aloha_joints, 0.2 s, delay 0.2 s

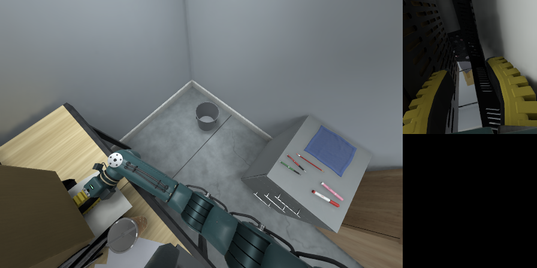R joints -4 26 16 59 84 -79 12, 535 254 154, 15 99 -7, -1 -7 -100, 43. Torso joints 248. Base. Camera 231 -47 660, 20 -30 -93, -83 -55 0
[-0.063, 0.451, 0.271, 1.034, 1.460, -1.376, 0.203, 0.46, 0.248, 0.000, 0.000, 0.000]

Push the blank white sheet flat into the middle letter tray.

[-0.084, 0.462, 0.263, 1.021, 1.458, -1.354, 0.195, 0.45, 0.248, 0.000, 0.000, 0.000]
